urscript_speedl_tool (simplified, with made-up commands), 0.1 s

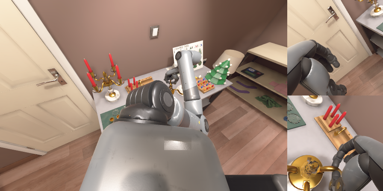R 197 478 514, 13 98 -15, -76 19 62, 0, tips 17 35 107, 25 54 108, 6 45 64, -14 43 56. L -467 278 -130, -2 100 1, 39 1 -92, 39, tips 17 -19 124, 26 -75 125, 6 -75 125, -13 -40 67. Base. Head -84 50. Camera 689, 0 77 64, 100 0 0

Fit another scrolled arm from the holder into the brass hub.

right: speedl(in_tool([0.000, 0.000, 0.000, 0.00, 0.00, 0.00]), a=5)
right: rq_move(255)
right: set_thumb([0.000, 0.000, 0.000])
right: set_index([0.000, 0.000, 0.000])
right: set_middle([0.000, 0.000, 0.000])
right: set_ring([0.000, 0.000, 0.000])
left: speedl(in_tool([0.000, 0.000, 0.000, 0.00, 0.00, 0.00]), a=5)
left: rq_move(150)
left: set_thumb([0.000, 0.000, 0.000])
left: set_index([0.000, 0.000, 0.000])
left: set_middle([0.000, 0.000, 0.000])
left: set_ring([0.000, 0.000, 0.000])
set_base([0.000, 0.000, 0.00])
set_head([0.00, 0.00])
